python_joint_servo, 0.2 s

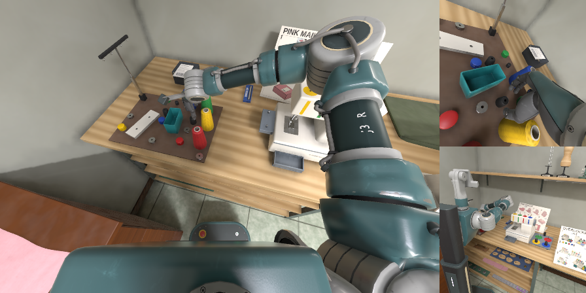R joints 101 12 -116 92 62 -49 73, 574 121 76, 0 0 -100, 91 42 0, 44, tips 15 17 124, 24 76 125, 7 76 125, -10 40 66, -22 39 59. Torso joints 636. Base. Head 0 59. Camera 122 -2 542, 52 0 -86, 0 -100 0
arm.servo_j([1.770, 0.205, -2.016, 1.614, 1.087, -0.849, 1.266])
arm.gripper.move(0.044)
arm.move_thumb(0.015, 0.017, 0.124)
arm.move_index(0.024, 0.076, 0.125)
arm.move_middle(0.007, 0.076, 0.125)
arm.move_ring(-0.010, 0.040, 0.066)
arm.move_little(-0.022, 0.039, 0.059)
torso.move(0.636)
base.move(0.000, 0.000, 0.000)
head.move(-0.001, 1.027)

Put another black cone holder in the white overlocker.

arm.servo_j([1.740, 0.187, -2.041, 1.587, 1.053, -0.824, 1.288])
arm.gripper.move(0.036)
arm.move_thumb(0.015, 0.021, 0.124)
arm.move_index(0.024, 0.070, 0.125)
arm.move_middle(0.007, 0.072, 0.125)
arm.move_little(-0.021, 0.039, 0.059)
